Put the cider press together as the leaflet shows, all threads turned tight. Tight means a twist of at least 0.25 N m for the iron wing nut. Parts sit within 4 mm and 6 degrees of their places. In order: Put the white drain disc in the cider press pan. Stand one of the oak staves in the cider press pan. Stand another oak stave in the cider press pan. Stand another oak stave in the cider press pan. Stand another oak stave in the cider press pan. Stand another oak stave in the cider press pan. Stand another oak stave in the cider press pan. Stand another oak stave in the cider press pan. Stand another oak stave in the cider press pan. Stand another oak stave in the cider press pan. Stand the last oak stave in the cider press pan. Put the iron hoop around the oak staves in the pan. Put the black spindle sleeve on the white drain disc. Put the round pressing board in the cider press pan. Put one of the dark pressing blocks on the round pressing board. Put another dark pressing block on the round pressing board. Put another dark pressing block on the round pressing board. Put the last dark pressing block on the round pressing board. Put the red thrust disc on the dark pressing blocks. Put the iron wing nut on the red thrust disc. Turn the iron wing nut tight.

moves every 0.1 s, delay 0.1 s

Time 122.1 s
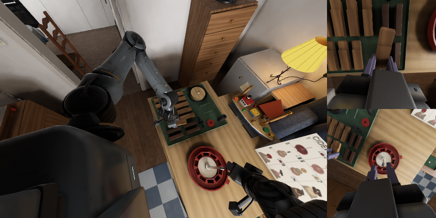C565 R567629252515596523584500446030e573542167 L521681309535593504512500401033e462582366

R463500539489505508500 L521483478500515478500
R465500537490504508500 L521482478499515477500e460512500
R466501536491504508500e482498558 L520482479498514477500e467515498
R471500531492504506500e478492550 L519481479497515476500
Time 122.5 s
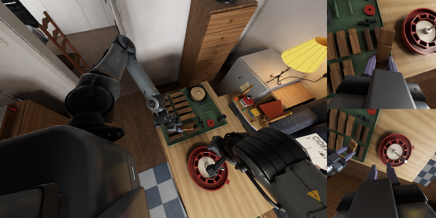C565 R551629268504600506580500440030e567540196 L530674299563578493490499401033e448587366

R478500524494503505500e480492537 L519479478496516475500
R487500514496502503500 L517479477494516475500
R495500506 L516480476492516475500
L515481475491516476500
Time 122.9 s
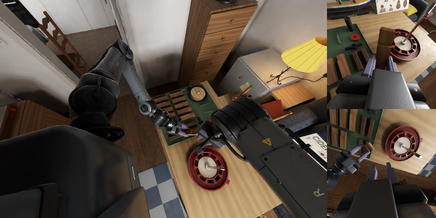C565 R544629275500600499578500437030e561538207 L538665290582549470466500406033e447591365

L513481474489516477500
L512481474488516479500
L510482476488515481500
L508484480489513484500
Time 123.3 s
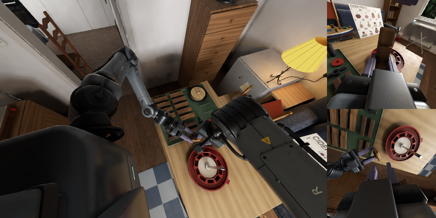C565 R545629275500600500578500437030e561538206 L544657279583515446445500416033e453598363

L505489484491510488500e518512495
L503493491495506493500
L502497496498502497500
hold
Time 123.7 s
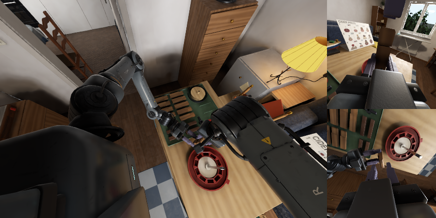C565 R545629275500600500578500437030e561537206 L545654274578500437437500422033e458601362

hold
R500502500 L500500501
R500511499
R500521499
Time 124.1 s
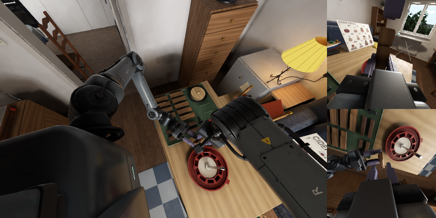C565 R545631275500600500578500437030e561539207 L545654274578500437437500422033e458601362

R500525499
R501523499501500500470
R500514499
R500505499
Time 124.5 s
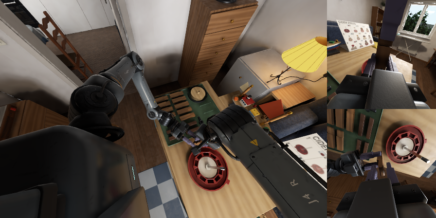C565 R545640274500600500578500437030e563544207 L545654274578500437437500422033e458601362

hold
hold
hold
hold
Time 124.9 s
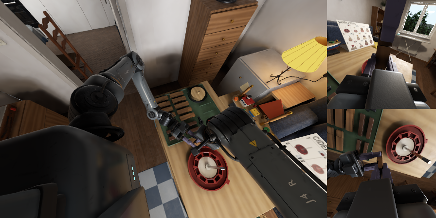C565 R545640274500600501578500437011e563545207 L545654274578500437437500422033e458601362

hold
L500500500500500500517
hold
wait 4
R501500499 L498500502
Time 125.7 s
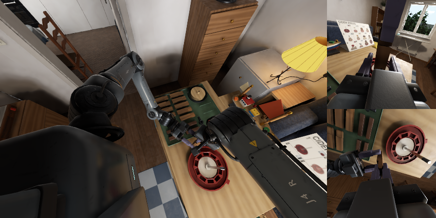C565 R545640274500600501578500437011e563545207 L545654274578500437437500422050e458601362

R505504493500498500500 L490501509
R508509485500496501500 L482501517501499502500
R506520475500490501500e510504483 L480504525505495506500
R503531468500483500500 L484508531508491511497
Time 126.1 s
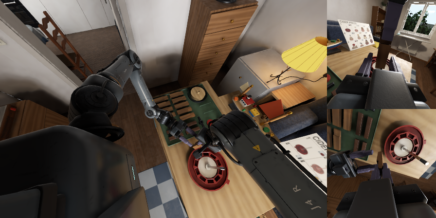C565 R547643270499600501581501441011e566546202 L540654279579503438438500421050e450596364

R500538463500479500500 L492512531511487516500
R500538464500479500500 L499513529512485520500
R508532472500485500500 L503513528512484521500
R515525482499492500500 L504514528511484522500
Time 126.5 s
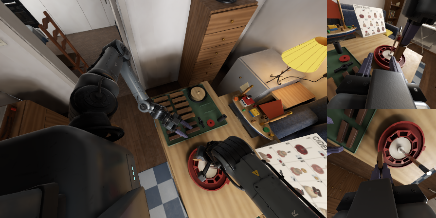C565 R548659254499600500594501467011e572553194 L537660293585533458456500410047e440587365

R514521490499496500500e503508496 L505514527509484523500
R509518496 L505514527507483524500
R505512499 L505514527506483525500
R502506500 L504514527505484525500e528490504
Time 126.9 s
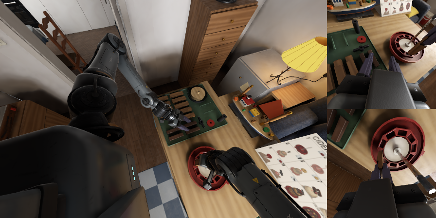C565 R553668251499600499596501472011e573556193 L539666304574565483479499402047e442583366

L504513527504485524500
L505513527502485523500
L505514527500484524500
L504515528499484525500
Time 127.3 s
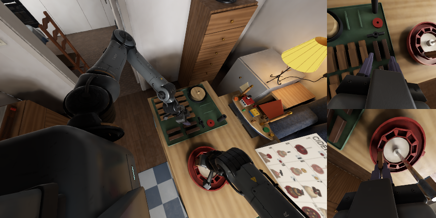C565 R554669251499600500596500472011e573557194 L540671316549587500502499400047e460580367

L504518528498483526500
L503522526496483526500e548499488
R500500500 L503529522495485523500
L502537518495488518500
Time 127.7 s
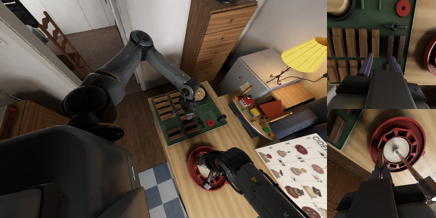C565 R554669251499600500596500472011e573557194 L542680328514599504527500404047e479580363

L500537511496493511500
L500531504
L500519501500500501500
hold
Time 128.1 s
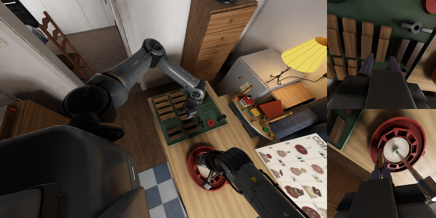C565 R554669251499600500596500472011e573557194 L542694332500600500536500407047e486586359

hold
hold
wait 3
R500499499
hold
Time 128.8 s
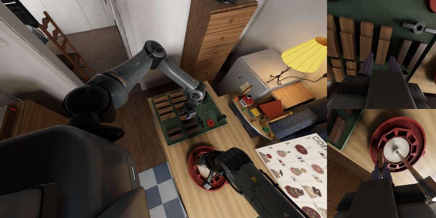C565 R554669251499600500596501472011e573557193 L542695333500600500536500407047e486586359

hold
hold
R499506500 L500512499
R499511500501500500500 L500523499
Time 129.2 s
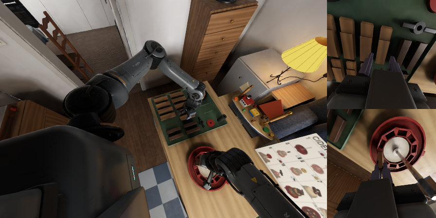C565 R553670251499600500596501472011e573557194 L543697332500600500536500407047e486588359

R499514500 L498527499e507511494
R500514501 L499523500
R500510501 L500513500
R500506501500500500519 L500504500500500500460
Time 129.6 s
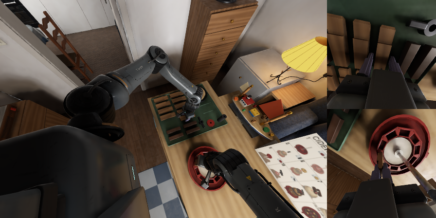C565 R553675251499600500596501472011e573561194 L542706332500600500536500407047e488592357

L500500500500500500460
L500500500500500500460
R500504500
L500500500500500500463
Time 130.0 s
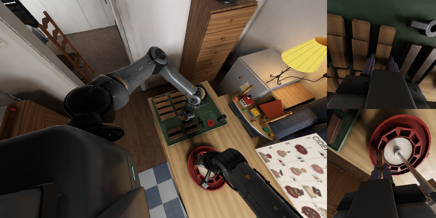C565 R553676251499600500596501472028e573562195 L542706332500600500536500407033e489592356

R500500500
R500497500 L500497500
R500488500 L500485500
R500476500e499480495 L500472499500500499500
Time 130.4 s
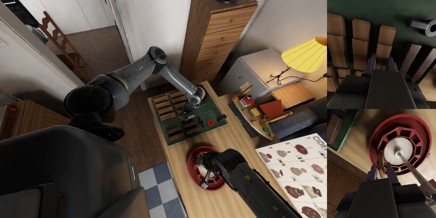C565 R553674251499600500596501472030e573560194 L542703332500600500536500407033e488590357

R500463502500501500500 L501461493502504494500
R499454504500502500500 L501457484504508489500
R496451510500505500500 L501463476505513482500e474484513
R494452518500509500500 L501472470505516477500e469491512
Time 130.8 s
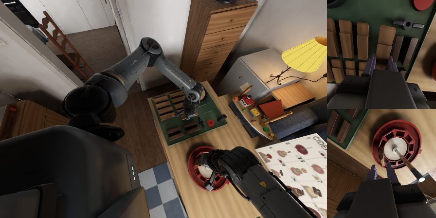C565 R553655253500600501595500468030e571548191 L543686326517598504524500403033e479583362

R490456527499512500500 L500477467503517475500e464498510
R489460533499515500500 L501479466502517474500e459502510
R487464536500517500500 L501480466500517474500e454507508
R488468533500516500500 L501480466498517474500e451513504
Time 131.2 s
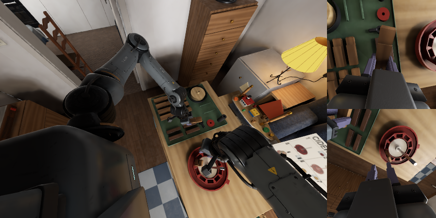C565 R548637266500600501586500448030e565540200 L543677311553585499499500400033e462584366

R491475526500512500500 L501480467497517473500e454517501
R494482519500508500500 L502479469495518473500e466515498
R497491509500504500500 L502479469494518473500
L502478469493517473500
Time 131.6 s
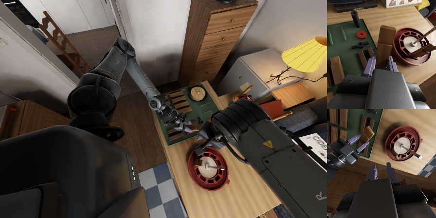C565 R545629275500600500578500438030e561537205 L544669298576563481476499403033e450589366

R500500500 L501480467490517474500
R500500500500500500500 L502480468489517475500
L501480468488517477500
L501481469487516479500
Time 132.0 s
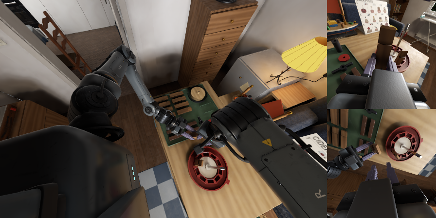C565 R544629275500600500578500437030e561537206 L545659282584522450449500414033e450597364

L501485476489513484500
L500490483492510489500
L500495491495505494500
hold
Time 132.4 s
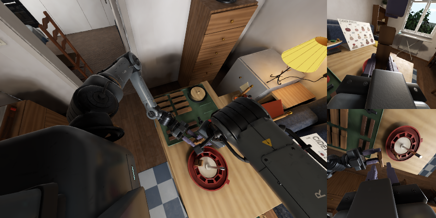C565 R544629275500600500578500437030e561537206 L545654274578500437437500422033e455603361

L500500500500500500500
hold
R500502500
R501512501
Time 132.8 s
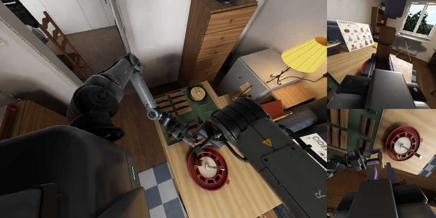C565 R545629275500600500578500437030e561537206 L545654274578500437437500422033e455603361

R501522501
R500525501
R500523500500501500470
R500514500
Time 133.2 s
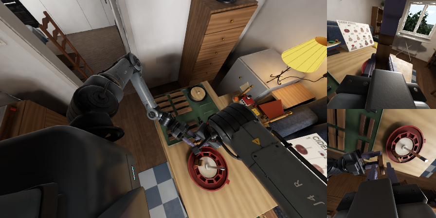C565 R545639275500600500577500437030e562543208 L545654274578500437437500422033e455603361

R500505500500500500500
hold
hold
hold
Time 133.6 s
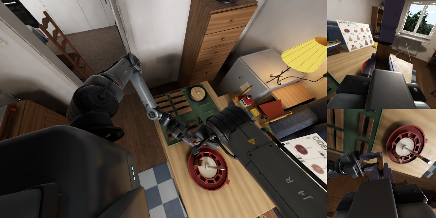C565 R545640275500600500577500437012e563544208 L545654274578500437437500422033e455603361

hold
hold
L500499500500500500517
hold
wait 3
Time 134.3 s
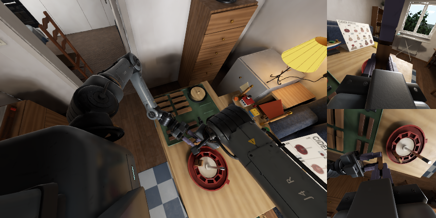C565 R545640275500600500577500437011e563544208 L545654274578500437437500422040e455603361

hold
R501500499 L498501501e502497501
R504503491500497500500 L490501509
R507506482500494500500e507496484 L482501518501499502500
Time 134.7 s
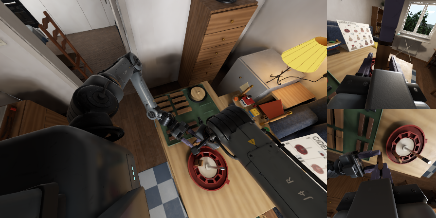C565 R546641273500600500579500438011e563544207 L543654276578500437437500422050e454601362

R503508478500491500500 L479505528505495506500
R499509478500488500500 L483507533508492510500
R496509480500486500500 L491507528507491510500
R495510480500484500500 L498506520506492509500
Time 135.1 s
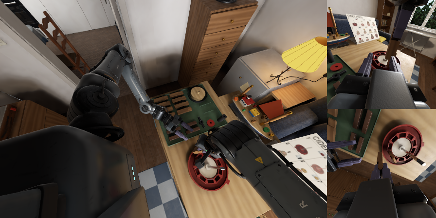C565 R546645264500600500588500453011e567544200 L536656288583515446445500416050e442592365

R494513475500479500500 L501507517506492510500
R494517469500473500500 L501508520507491512500
R497520465500470500500e506500482 L500511524508488517500
R501521466500469500500e506500481 L499513529509485521500
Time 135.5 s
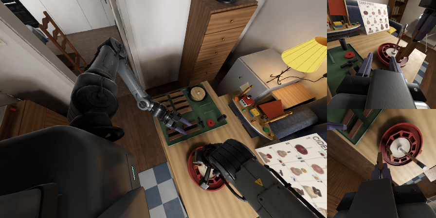C565 R544652251500600501599500489011e570544193 L536660297585537461458499409050e437586365

R507520468500470500500e506502480 L496514532509484523500
R511520471499473500500e507505481 L493514531508484524500
R516519481499480500500e506508487 L489514530507484525500
R519519491500487500500e504507493 L485514529505484525500
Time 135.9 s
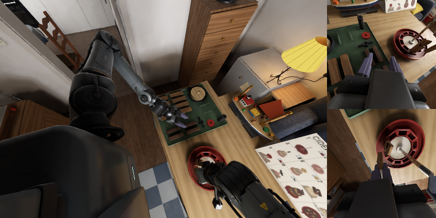C565 R548661239500600500596500528011e573547186 L533666311572568486482499402050e434580365

R517519499500494500500 L480515528503483525500
R511518502 L476515527502483526497
R505513502 L471515525501483526500
R502507501 L466515524499483526497
